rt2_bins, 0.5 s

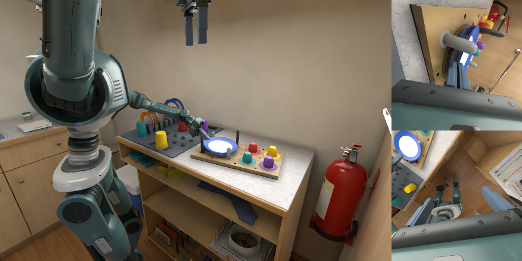R 360 -209 1374, 0 0 -100, 0 -100 0, 110. L 539 180 897, 44 -77 -47, 24 -40 88, 3. Base. Camera 200 -749 1341, 26 89 -37, 96 -29 -2

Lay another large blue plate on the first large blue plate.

0 128 128 128 128 128 128 0 125 134 130 129 129 128 214 128 128 128
